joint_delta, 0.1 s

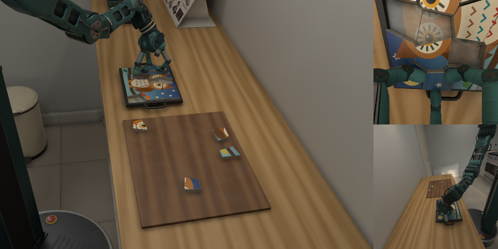R joints -79 42 48 -38 -81 -100, 250 513 27, -1 1 -100, -100 -3 1, 32, tips 0 -25 136, 21 12 136, -20 12 136. Torso joints 746. Base. Camera 654 -712 809, -16 76 -63, 96 25 7

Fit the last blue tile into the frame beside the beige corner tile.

R500501498500501501501t500498500i501501500m499501500
